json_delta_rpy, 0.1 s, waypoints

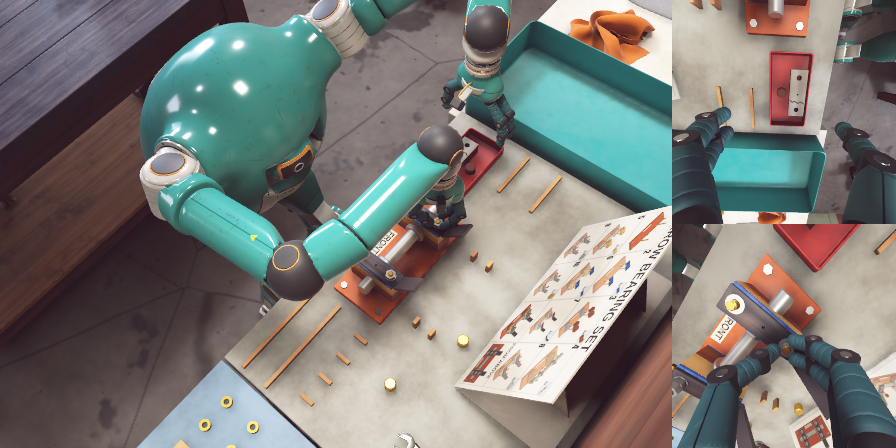R 467 48 102, -1 0 -100, 74 68 0, 7, tips 0 -12 145, 12 12 146, -12 12 146. L 421 236 175, -1 0 -100, -100 4 1, 115, tips 0 66 145, 12 -65 146, -12 -65 147. Base. Camera 816 -483 1209, -39 32 -86, 76 64 -11

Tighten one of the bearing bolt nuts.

{"right": {"position": {"x": 1.0, "y": 0.4, "z": 0.9}, "rotation": {"roll": -0.1, "pitch": 0.0, "yaw": -33.2}, "grip": 0.00, "thumb": {"thumb_x": 0.0, "thumb_y": 10.7, "thumb_z": -4.8}, "index": {"index_x": 0.0, "index_y": -5.3, "index_z": -2.6}, "middle": {"middle_x": 0.0, "middle_y": -5.5, "middle_z": -1.8}}, "left": {"position": {"x": 0.1, "y": -0.7, "z": -0.7}, "rotation": {"roll": 0.0, "pitch": 0.0, "yaw": 0.1}, "grip": 0.92, "thumb": {"thumb_x": 0.0, "thumb_y": 0.3, "thumb_z": 0.1}, "index": {"index_x": 0.0, "index_y": -0.4, "index_z": -0.1}, "middle": {"middle_x": 0.0, "middle_y": -0.4, "middle_z": -0.1}}, "base": {"forward": -0.4, "left": -0.1, "turn_left": 0.0}}
